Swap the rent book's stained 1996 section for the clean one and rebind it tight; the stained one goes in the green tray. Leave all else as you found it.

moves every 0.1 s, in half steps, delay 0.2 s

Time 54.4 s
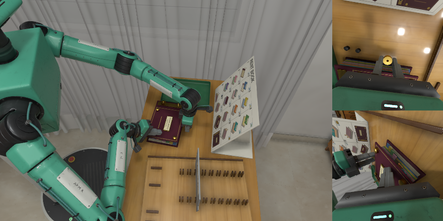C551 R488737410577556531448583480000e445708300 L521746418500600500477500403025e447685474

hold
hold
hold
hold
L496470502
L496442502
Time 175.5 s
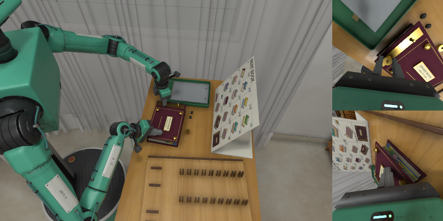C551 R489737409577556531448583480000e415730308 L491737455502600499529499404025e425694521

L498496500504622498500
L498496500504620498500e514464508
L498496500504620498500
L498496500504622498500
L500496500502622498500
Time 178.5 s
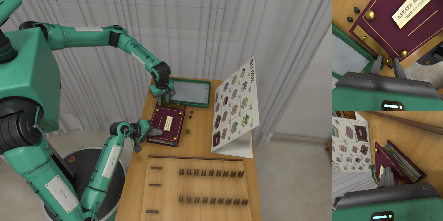C551 R489737409577556531448583480000e415731308 L491737455502600500414502450033e429682526

L498498500498378500500
L498500500498376500500
L498500500498378500500
L498498500498378500500e493530484
L498498500498378500500
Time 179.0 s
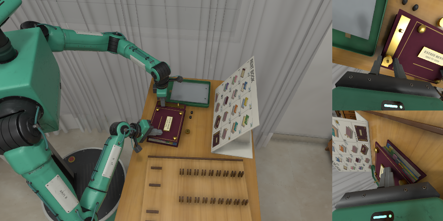C551 R489737409577556531448583480000e415731308 L491737455502600500508500400033e427690523

L500498500498378500500
L500500498498378500500
L498500498498378500500e489536474
L498500500498378500500
L498498500498386500467
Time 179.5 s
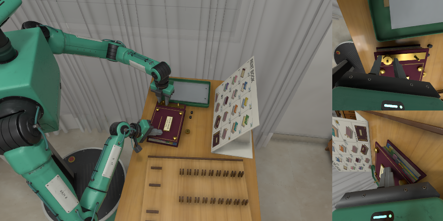C551 R489737409577556531448583480000e415731308 L491737455502600500593498464033e424699518

L498500500500426500500
hold
L498500500500496500500
hold
hold
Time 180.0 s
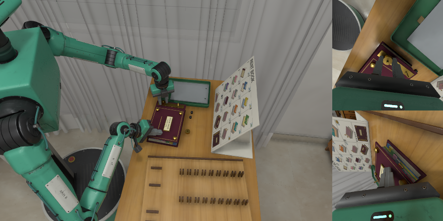C551 R489737409577556531448583480000e415731308 L491737455502600500596498529024e421707512

L498500500502550500500e509478516
L498500500502600500500
L498500500502620500500
L498500500502620500500e515460527
L498500500502620498500
L498500500502620498500
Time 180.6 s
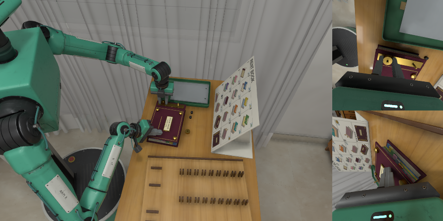C551 R489737409577556531448583480000e415731308 L491737455502600500596498473024e423701517

L498500500502620500500
L498500500502620500500e513462516
L498500500502620500500
L498500500504620500500
L498500500504620500500
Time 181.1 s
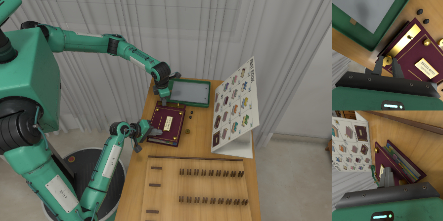C551 R489737409577556531448583480000e415731308 L491737455502600500519499402024e426691522

L498498500504622500500
L498498500502620500500e512466508
L498498500502620500500
L498498500504622498500
L498498500504622498500
